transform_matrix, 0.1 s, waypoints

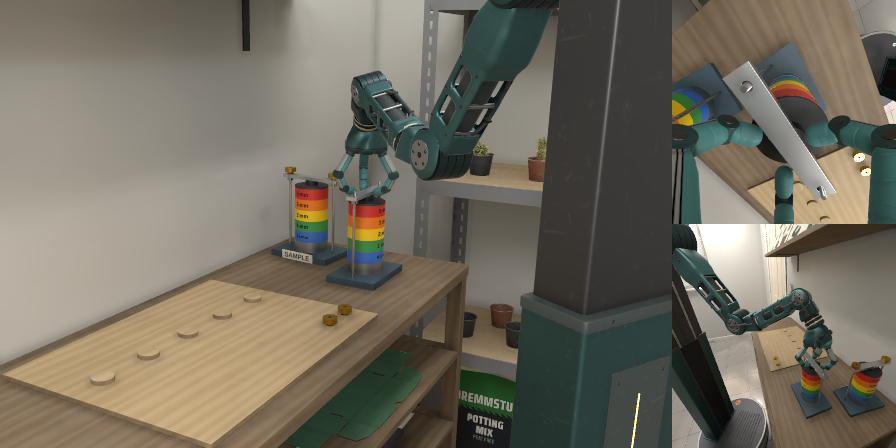R 578 -51 190, 1 1 -100, -87 49 0, 45, tips 0 -31 136, 26 15 137, -26 15 136. Base. Camera -692 769 509, 83 -49 -25, -50 -86 2
matrix: -0.489 -0.872 0.007 0.578 -0.872 0.489 0.007 -0.051 -0.010 -0.003 -1.000 0.190; gripper: 0.045; thumb: 0.000 -0.031 0.136; index: 0.026 0.015 0.137; middle: -0.026 0.015 0.136
base: 0.000 0.000 0.000

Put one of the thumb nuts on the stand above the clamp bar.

matrix: -0.488 -0.873 0.008 0.564 -0.873 0.488 0.007 -0.044 -0.010 -0.003 -1.000 0.219; thumb: 0.000 -0.031 0.137; index: 0.026 0.015 0.136
